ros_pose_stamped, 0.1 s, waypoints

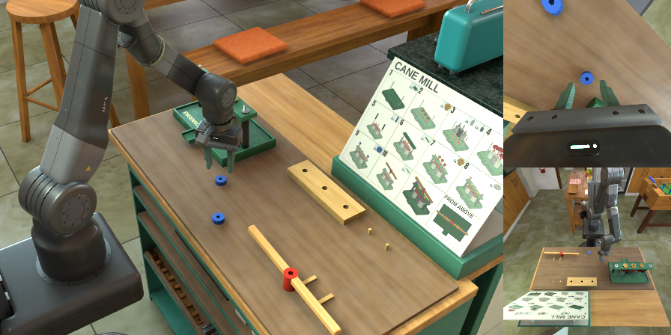R 484 68 71, 0 1 -100, -64 77 0, 48. Base. Camera -90 -961 1019, 43 65 -63, 84 -54 1
pose: {position: {x: 0.4844, y: 0.0681, z: 0.0711}, orientation: {x: -0.339, y: 0.941, z: 0.002, w: 0.002}}
gripper: {position: 0.0477}
base: {forward: 0.0000, left: 0.0000, turn_left: 0.000}

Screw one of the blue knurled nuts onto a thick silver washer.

pose: {position: {x: 0.4855, y: 0.0678, z: 0.0347}, orientation: {x: -0.339, y: 0.941, z: 0.002, w: 0.002}}
base: {forward: 0.0004, left: -0.0006, turn_left: 0.001}
